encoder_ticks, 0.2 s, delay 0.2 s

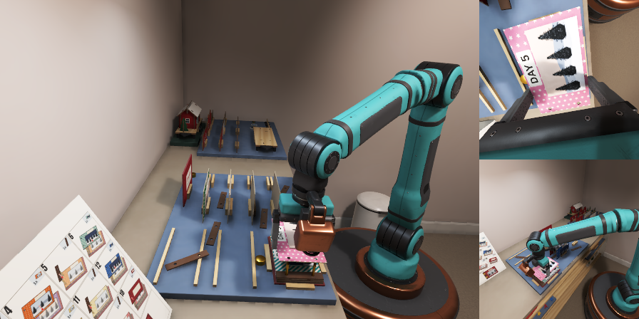R joints 56 5 102 -1 73 -51, 415 -531 89, -1 -1 -100, 9 100 -1, 104. Base. Camera 969 -741 532, -92 10 -38, 9 99 5
2687,2104,3205,2042,2878,1469,104,0,0,2048

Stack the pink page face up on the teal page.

2685,2109,3225,2041,2852,1471,98,0,0,2048
